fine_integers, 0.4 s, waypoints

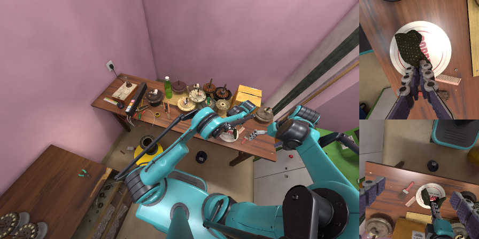R 420 -328 298, 0 0 -100, 0 100 0, 116. L 596 -219 99, 0 0 -100, 100 -7 0, 3. Camera 41 20 919, 51 18 -84, 32 -95 0
41954,-32799,29771,-4,-31399,-15,11599,59615,-21937,9945,22938,21465,78,261

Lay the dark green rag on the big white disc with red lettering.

41965,-32805,29749,-6,-31407,-1,11600,60029,-21843,5178,22936,21459,67,123
